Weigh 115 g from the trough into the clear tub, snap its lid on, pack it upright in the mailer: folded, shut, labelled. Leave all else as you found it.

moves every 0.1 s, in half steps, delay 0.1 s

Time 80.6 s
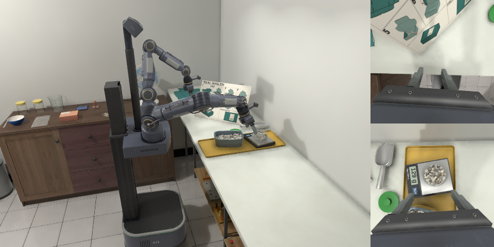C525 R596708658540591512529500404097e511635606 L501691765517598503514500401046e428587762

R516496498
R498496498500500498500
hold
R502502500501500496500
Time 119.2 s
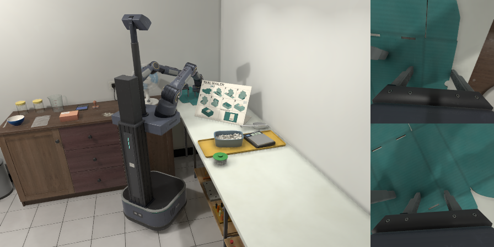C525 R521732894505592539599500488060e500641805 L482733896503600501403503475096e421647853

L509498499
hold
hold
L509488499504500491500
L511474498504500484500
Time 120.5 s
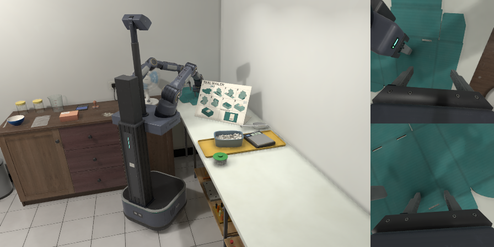C525 R521732894505592539599500488060e500641805 L489720898516599504405516475096e418638853

hold
hold
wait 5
Le490512511
Le482520517
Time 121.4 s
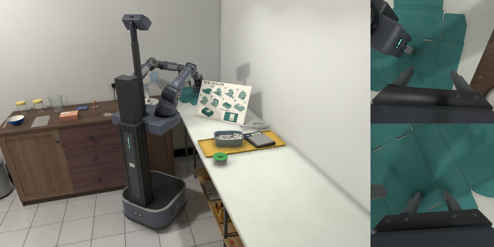C525 R521732894505592539599500488060e500641805 L489719898516599505405517475096e418638853

L497500499e479524519
Le483528519
Le481530518
Le484530516
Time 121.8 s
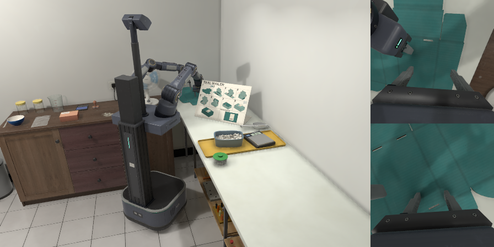C525 R521732894505592539599500488060e500641805 L489719898516599505405517475096e414643856

R492528491496500500500 Le485530514
Le488530512
hold
hold
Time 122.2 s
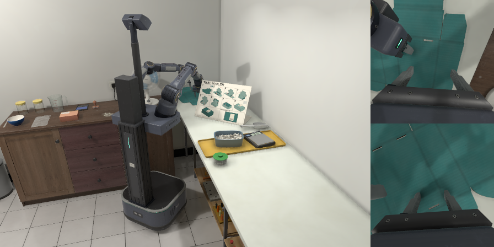C525 R521732894505592539599500488060e500641805 L489719898517599505405517475096e411649860

hold
R489520490 L478502487501500495460
R483514487 L457504474501500490460
R466512483 L441506468503500489460
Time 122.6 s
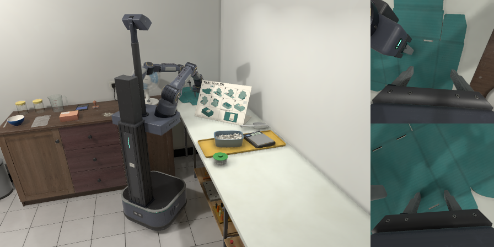C525 R521732894505592539599500488060e500640805 L489719898517598505405518475096e408648861

R454512481 L445504465503502489500
R450512479 L447504466503502489463
R451512480 L448504468503500489500
R451512480 L447506466501500490500
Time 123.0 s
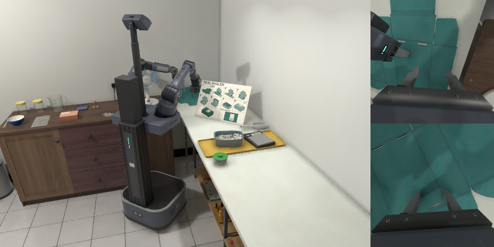C525 R513732892505592538599500488060e496635804 L477720891526596507407527476062e390640864

R452512478 L447506466501500490500
R458512476 L448506468503500489500
R465512472 L447506466503500489500
R480512463 L448504468501500490500e444484492
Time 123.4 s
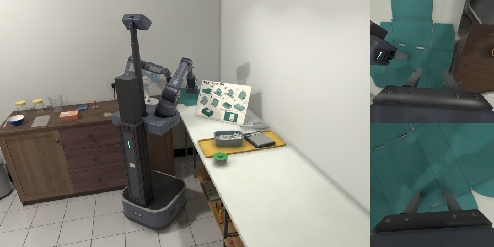C525 R504732889505592538599500488060e492630804 L466722884534594509409535477054e376633863

R496512451 L451504469502500492500e447486490
R508512447 L470502481501500495500e468492493
R510514450
R507516465 L501500497
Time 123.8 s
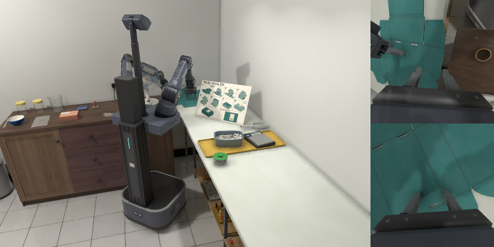C525 R502732881505592539599500488060e491625801 L456723878539591510412541477054e366630861

R504520479
hold
hold
R501520490
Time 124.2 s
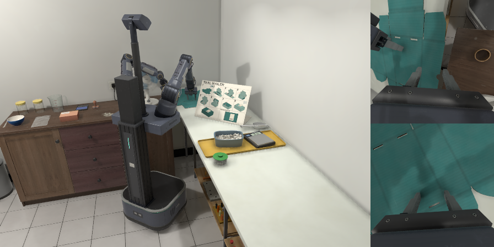C525 R503732878505592539599500488060e492623800 L456723878539591510412541477054e366630861

hold
L503500498
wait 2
L502498499
hold
L500502500502500499500
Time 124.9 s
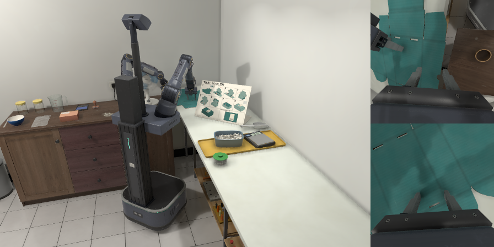C525 R503732878505592539599500488060e492623800 L456723878539591510412541477054e367630861

L499524505503502493500
L497546511503502489500
L500552512501502490500
L510544508501502495500
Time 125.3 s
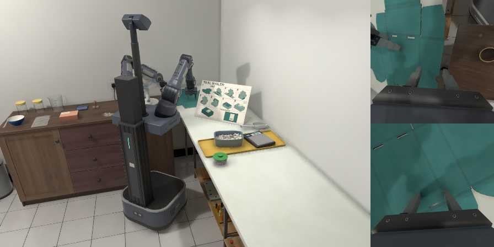C525 R503732878505592539599500488060e492623800 L456728879543590511413544478054e366633862

L519532505
L525516504502500499500
L518496503
L512480500
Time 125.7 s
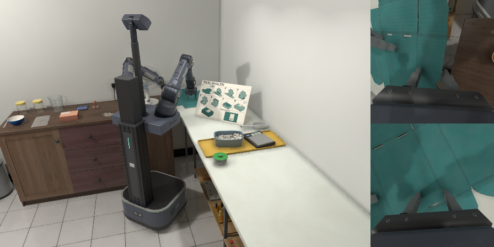C525 R503732878505592539599500488060e492623800 L459735881546588511414547479054e369638865

L507468500
L510460501
L517456501
L525454504
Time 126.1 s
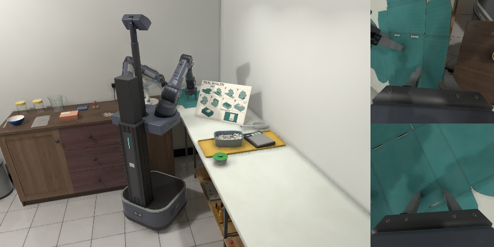C525 R503732878505592539599500488060e492623800 L461730882545588511414547479055e369636864

L531456505
L538458505
L552458509
L563462512e539514507
